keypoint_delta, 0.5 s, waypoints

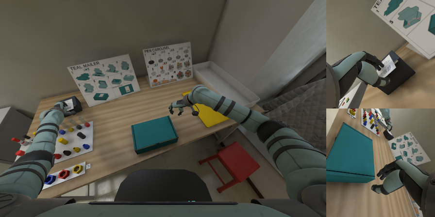R 75 524 378, 0 100 0, -95 0 32, 26, tips 13 20 104, 18 58 105, 3 58 105. L -657 583 460, -26 88 39, 49 47 -73, 32, tips 13 -17 104, 18 -62 105, 4 -61 105. Base. Head 0 49. Camera 665, 0 78 62, 100 0 0

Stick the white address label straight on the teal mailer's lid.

R500500500504500499496500502t500500500i500500500m500500500 L500499499495496507504505494t500495500i500505500m500505500 B500500500
